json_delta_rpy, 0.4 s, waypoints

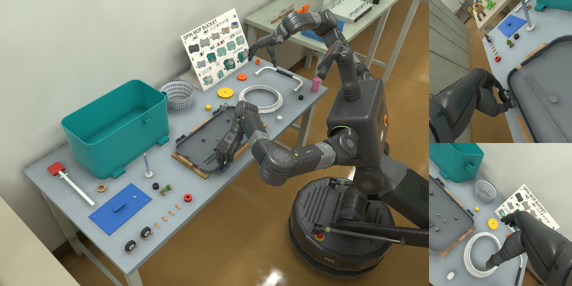R 550 -58 982, 0 0 -100, 100 0 0, 96, tips 15 -12 123, 21 106 124, 4 106 125, -13 107 122, -28 104 102. L 532 362 770, 0 0 -100, -26 -97 0, 22, tips 15 -20 125, 15 -69 125, 7 -45 63, -10 -43 56, -22 -42 51. Base. Camera 133 1261 1848, 31 -63 -71, -90 -44 0

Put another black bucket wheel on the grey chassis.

{"right": {"position": {"x": -0.2, "y": 0.1, "z": 0.2}, "rotation": {"roll": 0.1, "pitch": -0.1, "yaw": 0.0}}, "left": {"position": {"x": 0.4, "y": -0.5, "z": -13.3}, "rotation": {"roll": -0.3, "pitch": 0.0, "yaw": 1.0}, "grip": 0.06, "thumb": {"thumb_x": 0.9, "thumb_y": -12.6, "thumb_z": -2.1}, "index": {"index_x": 1.6, "index_y": 12.8, "index_z": -3.3}, "middle": {"middle_x": 0.0, "middle_y": -0.1, "middle_z": 0.0}, "ring": {"ring_x": -0.2, "ring_y": -0.2, "ring_z": -0.1}, "little": {"little_x": 0.8, "little_y": 1.0, "little_z": 0.7}}}
